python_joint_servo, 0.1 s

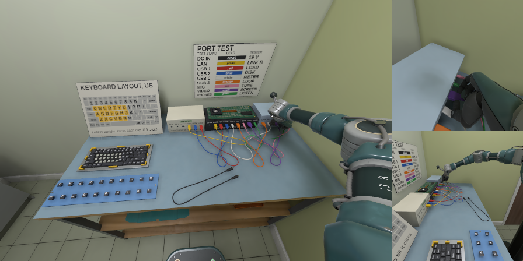R joints 91 51 -118 59 -120 59 -56, 673 -518 44, 37 2 -93, 0 -100 -2, 7, tips 16 31 107, 18 61 109, 7 45 63, -10 43 55, -22 42 51. Torso joints 670. Base. Head -4 45. Camera 134 -10 573, 70 -5 -71, -7 -100 0
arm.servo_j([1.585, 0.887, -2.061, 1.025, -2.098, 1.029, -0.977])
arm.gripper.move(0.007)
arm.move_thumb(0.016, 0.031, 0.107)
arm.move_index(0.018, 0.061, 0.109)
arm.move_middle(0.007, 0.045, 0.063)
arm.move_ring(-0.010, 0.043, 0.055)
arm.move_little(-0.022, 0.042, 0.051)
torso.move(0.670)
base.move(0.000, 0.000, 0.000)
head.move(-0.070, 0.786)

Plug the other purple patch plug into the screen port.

arm.servo_j([1.594, 0.882, -2.071, 1.023, -2.081, 1.027, -0.984])
arm.gripper.move(0.000)
arm.move_thumb(0.017, 0.034, 0.106)
arm.move_index(0.018, 0.058, 0.108)
arm.move_ring(-0.011, 0.042, 0.056)
base.move(0.000, 0.000, -0.001)
